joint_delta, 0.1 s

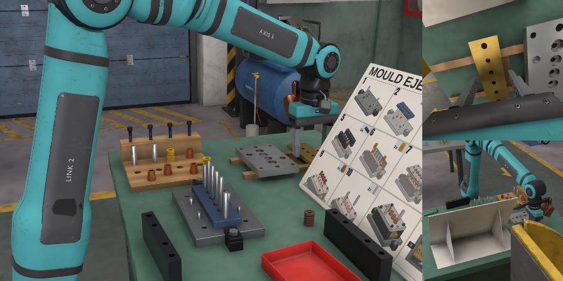R joints -17 8 104 0 68 -74, 691 193 32, 0 0 -100, -100 -1 0, 68. Camera 171 -744 431, 26 91 -34, 96 -27 -1

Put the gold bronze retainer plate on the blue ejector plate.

R500500503500496500500
